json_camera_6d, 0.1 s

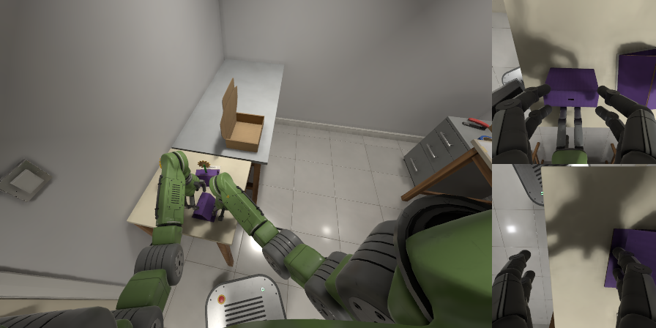R -81 229 869, 3 61 79, -99 -11 12, 126, tips 18 -74 147, 18 68 149, -18 72 147, -18 -74 147. L -221 152 824, 10 61 78, 21 -78 59, 70, tips 18 43 147, 18 -44 147, -18 -44 147, -18 44 146. Base. Camera 853, 0 -60 -80
{"right": {"position": [-0.081, 0.229, 0.869], "rotation": [-0.165, 0.785, -0.597, -0.986, -0.115, 0.122], "gripper": 0.126, "thumb": [0.018, -0.074, 0.147], "index": [0.018, 0.068, 0.149], "middle": [-0.018, 0.072, 0.147], "ring": [-0.018, -0.074, 0.147]}, "left": {"position": [-0.221, 0.152, 0.824], "rotation": [-0.974, -0.106, 0.202, 0.207, -0.782, 0.587], "gripper": 0.070, "thumb": [0.018, 0.043, 0.147], "index": [0.018, -0.044, 0.147], "middle": [-0.018, -0.044, 0.147], "ring": [-0.018, 0.044, 0.146]}, "base": [0.000, 0.000, 0.000]}

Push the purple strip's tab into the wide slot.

{"right": {"position": [-0.073, 0.224, 0.857], "rotation": [-0.070, 0.794, -0.603, -0.996, -0.028, 0.079], "gripper": 0.123, "thumb": [0.018, -0.074, 0.147], "index": [0.018, 0.065, 0.150], "middle": [-0.018, 0.072, 0.146], "ring": [-0.018, -0.074, 0.147]}, "left": {"position": [-0.236, 0.121, 0.797], "rotation": [-0.996, 0.047, 0.076, 0.008, -0.804, 0.595], "gripper": 0.052, "thumb": [0.018, 0.035, 0.147], "index": [0.018, -0.032, 0.147], "middle": [-0.018, -0.032, 0.147], "ring": [-0.018, 0.032, 0.146]}, "base": [0.000, 0.000, 0.000]}
